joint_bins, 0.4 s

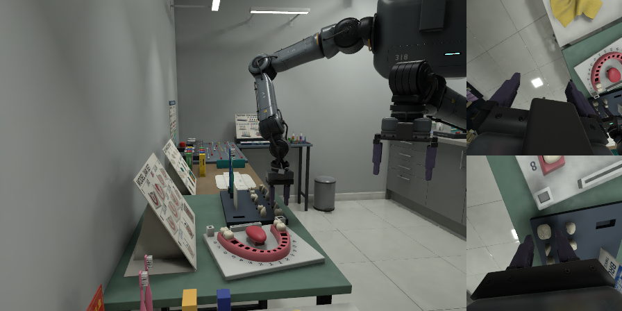R joints 9 78 -67 106 -35 -26 -115, 204 -435 81, 0 0 -100, 59 -80 0, 44. L joints 23 -10 -37 91 15 -115 24, 462 -33 299, 0 0 -100, 0 -100 0, 94. Torso joints 679. Base. Camera 1256 -13 467, -85 -50 -18, -51 86 -1

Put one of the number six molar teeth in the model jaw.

128 112 126 106 132 132 117 120 128 128 128 128 128 128 128 255 128 128 128 128
